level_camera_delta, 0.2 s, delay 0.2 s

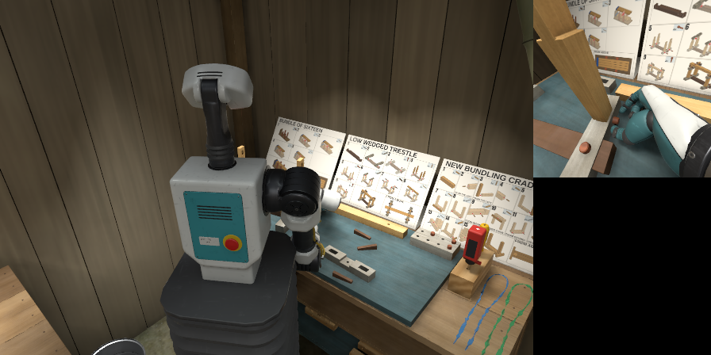R 123 906 1422, -57 73 38, 56 0 83, 17, tips 17 24 125, 15 69 125, 7 44 74, -10 40 66, -21 39 60. Base. Camera 960, -3 47 88, 100 7 0

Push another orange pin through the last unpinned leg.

R583470450501527501499t499501500i500500500m500500500r500500500l500500500 B500500500
